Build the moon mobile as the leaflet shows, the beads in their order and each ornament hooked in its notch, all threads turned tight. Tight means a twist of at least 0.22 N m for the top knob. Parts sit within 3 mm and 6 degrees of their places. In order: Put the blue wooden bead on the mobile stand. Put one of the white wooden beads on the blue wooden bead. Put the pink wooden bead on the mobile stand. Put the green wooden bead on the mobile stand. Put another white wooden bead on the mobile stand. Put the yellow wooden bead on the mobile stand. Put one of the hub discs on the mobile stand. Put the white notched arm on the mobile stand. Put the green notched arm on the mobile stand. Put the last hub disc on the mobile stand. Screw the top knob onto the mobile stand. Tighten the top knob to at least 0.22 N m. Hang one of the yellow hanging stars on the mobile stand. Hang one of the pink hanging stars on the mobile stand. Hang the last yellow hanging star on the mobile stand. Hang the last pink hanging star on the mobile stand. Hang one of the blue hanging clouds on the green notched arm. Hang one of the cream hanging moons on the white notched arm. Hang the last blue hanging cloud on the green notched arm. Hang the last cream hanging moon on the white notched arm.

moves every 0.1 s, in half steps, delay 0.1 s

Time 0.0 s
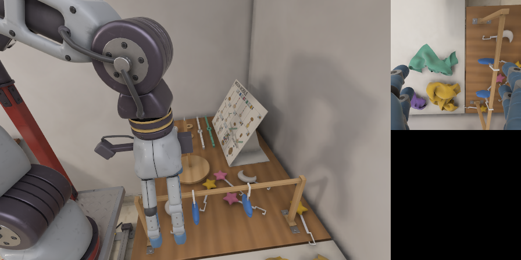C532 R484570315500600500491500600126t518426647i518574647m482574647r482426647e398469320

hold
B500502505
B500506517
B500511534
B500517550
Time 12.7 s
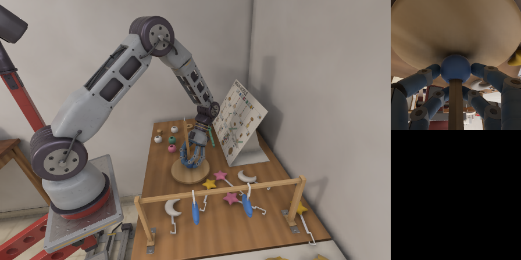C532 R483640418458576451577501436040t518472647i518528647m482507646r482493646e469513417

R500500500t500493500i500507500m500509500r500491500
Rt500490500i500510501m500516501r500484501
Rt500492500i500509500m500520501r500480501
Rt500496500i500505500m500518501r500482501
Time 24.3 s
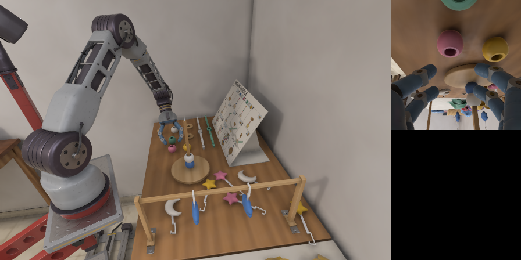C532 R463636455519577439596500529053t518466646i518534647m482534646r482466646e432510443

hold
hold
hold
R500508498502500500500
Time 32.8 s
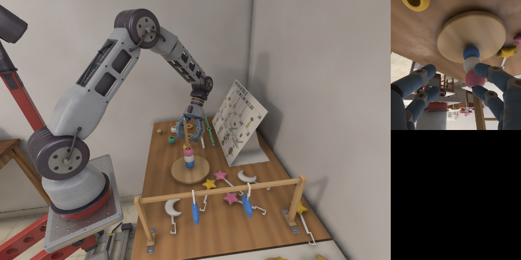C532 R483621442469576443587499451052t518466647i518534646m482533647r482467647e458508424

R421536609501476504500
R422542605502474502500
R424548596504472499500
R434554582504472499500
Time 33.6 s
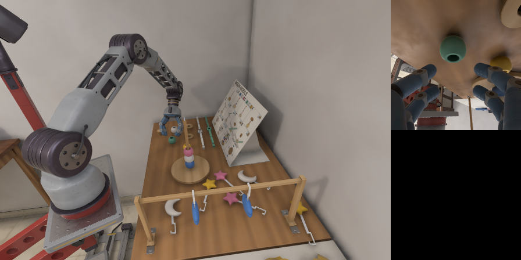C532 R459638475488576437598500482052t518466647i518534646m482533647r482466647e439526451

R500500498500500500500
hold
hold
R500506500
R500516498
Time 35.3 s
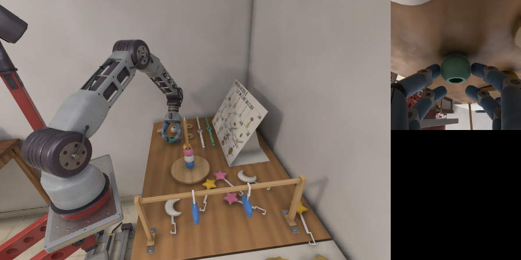C532 R458646474488576437598500482040t518473646i518529647m482520647r482480647e440531453

Rt500499501m500495500r500505500
Ri500499500m500495500r500505500
Rm500495500r500505500
Rm500495500r500505500
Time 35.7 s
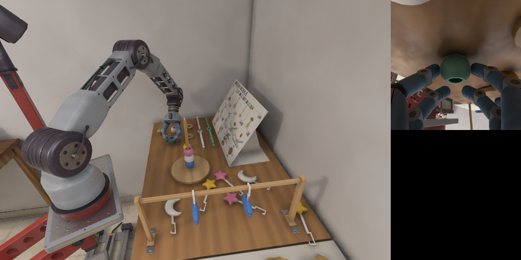C532 R458646474488576437598500482040t518472647i518528647m482515647r482484647e440531453

Rm500495500r500505500
Rm500495500r500505500
Rm500495500r500505500
Rm500495500r500505500
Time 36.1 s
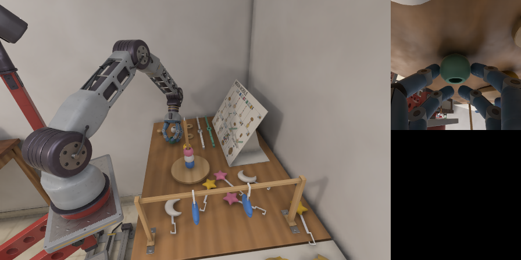C532 R458646474488576437598500482040t518472647i518528647m482509647r482491647e440531453

Rm500495500r500505500
Rt500508498i500490497m500492496r500507496
Rt500503500i500498500m500498500r500502500
Ri500498500m500497499r500503499
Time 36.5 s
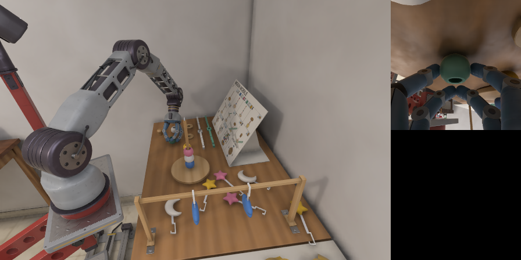C532 R458646474488576437598500482037t518473647i518526646m482506647r482494646e440531453

Rt500507498i500490498m500489496r500511496
Rt500513496i500481494m500481490r500519490
Rt500516494i500477491m500477487r500523487
Rt500515495i500477492r500522488
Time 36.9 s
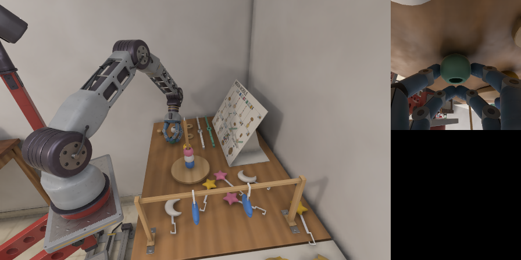C532 R458646474488576437598500482036t518474647i518526647m482505647r482494647e440531453

Rt500516495r500522488
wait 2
R502484498
R504464491502504500500
R511434477503508497500
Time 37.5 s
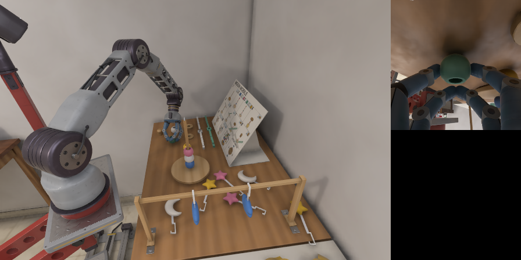C532 R459643473488577437598500481035t518475646i518525646m482505646r482495646e440528452

R518412461503512497500
R527398445502514498500
R533396436502514498500
R536396429500516500500
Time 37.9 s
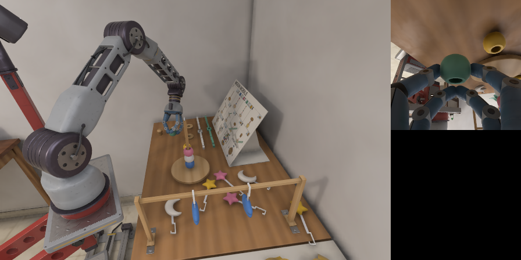C532 R463626465484578440596499473035t518475646i518525646m482505646r482495646e441515443

R535398427498518500500
R537400427497522503500
R537398427497522503500
R537400425497522505500
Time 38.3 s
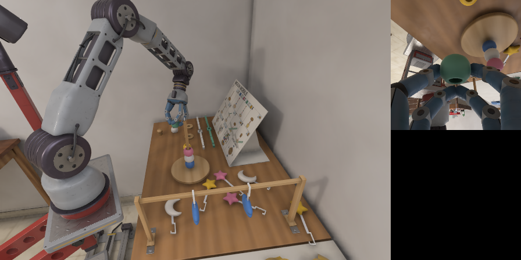C532 R470605450476578442592499460035t518475646i518525646m482505646r482495646e442500427

R534402421497520505500
R535406417497520503500
R535412417498518500500
R533430417498518500500
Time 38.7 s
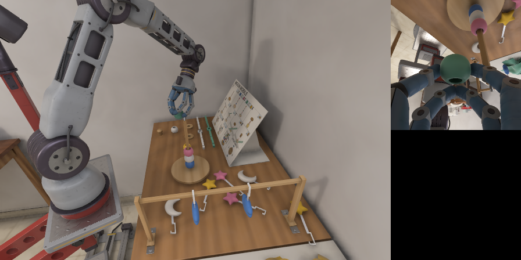C532 R477584433466577446585501447035t518475646i518525646m482505646r482495646e443489410

R530452422498518500500
R522478442500516500500
R513496465500512500500
R507502484
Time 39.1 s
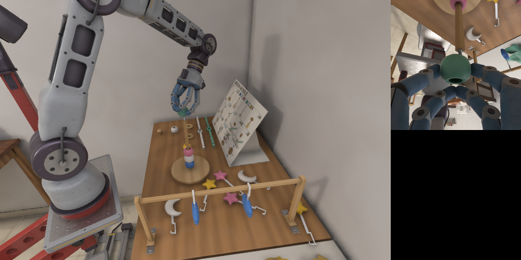C532 R482576419459577451578501437035t518475646i518525646m482505646r482495646e443484398

R503502493
R500500500498500498500
hold
hold
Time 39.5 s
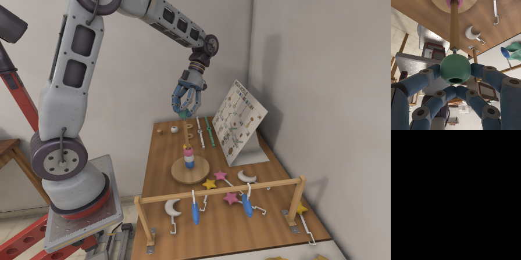C532 R483576418459577451576500436035t518475646i518525646m482505646r482495646e443484397

R500504500
R500508500502500502500
R500516500
R500522500
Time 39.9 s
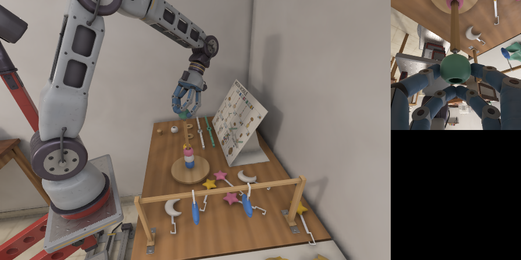C532 R483577418458577451576501436035t518475646i518525646m482505646r482495646e444484398

R500530502
R500536500
R500550500
R500564500
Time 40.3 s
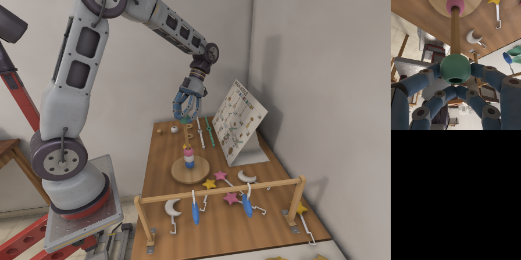C532 R483584418458577451576501436035t518475646i518525646m482505646r482495646e446485399

R500580502
R500586500
R500588500
R500582500t500512496i500483495m500483491r500517491
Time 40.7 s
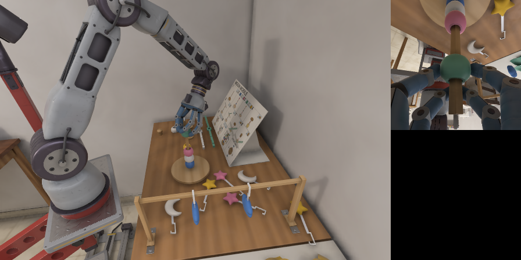C532 R483601418458576451576501436035t518475646i518525646m482505646r482495646e452491404

R500568500t500504499i500494499m500494498r500506498
R500550500t500499500i500501500m500501500r500499500
R500530500
R500514500t500499500
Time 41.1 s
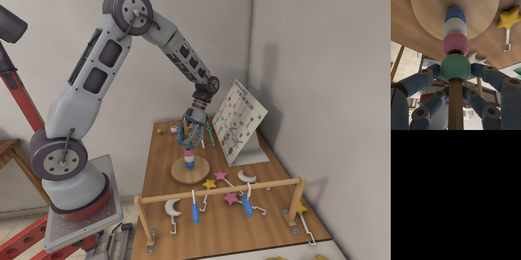C532 R483614418458577451576501436038t518473647i518527647m482507647r482493647e458497408

R500504500i500500499m500500499r500500499
Rt500497500i500502500m500502500r500498500
Rt500493500i500507500m500508500r500492500
Rt500490500i500510500m500515500r500485500
